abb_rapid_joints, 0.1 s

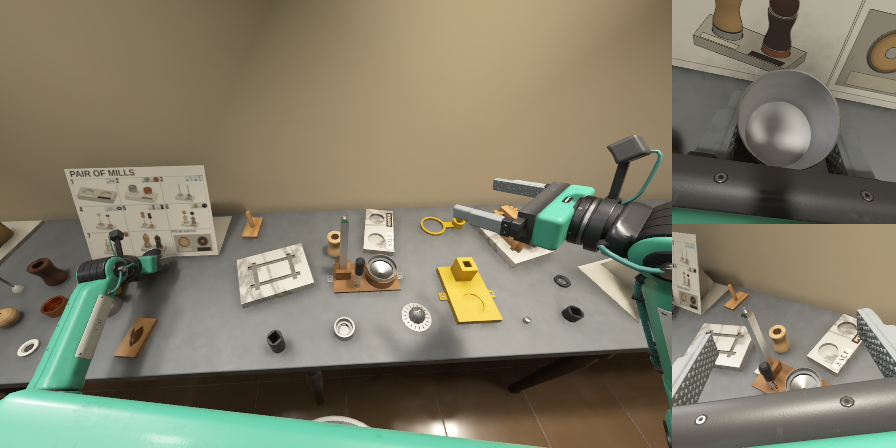R joints 22 46 3 144 -111 70 12, 479 -207 430, 69 64 -33, 67 -74 -1, 110. L joints -3 36 19 89 -139 53 -7, 569 628 29, 69 12 -72, 17 -99 0, 56. Torso joints 730. Base. Camera 134 8 703, 69 6 -72, 9 -100 0
T_ROB_R: MoveAbsJ [21.9,46.0,2.9,143.7,-111.5,70.5,12.2], vmax, fine, tool0;
T_ROB_R: g_MoveTo 110.0;
T_ROB_L: MoveAbsJ [-3.2,36.4,18.5,88.9,-138.9,52.7,-7.3], vmax, fine, tool0;
T_ROB_L: g_MoveTo 56.2;
Set_torso [730.1];
Set_base [0.0,0.0,0.0];

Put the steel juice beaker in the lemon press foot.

T_ROB_R: MoveAbsJ [21.8,46.0,2.9,143.8,-111.4,70.5,12.1], vmax, fine, tool0;
T_ROB_L: MoveAbsJ [-3.5,37.0,19.0,90.6,-138.9,54.3,-6.1], vmax, fine, tool0;
T_ROB_L: g_MoveTo 46.2;
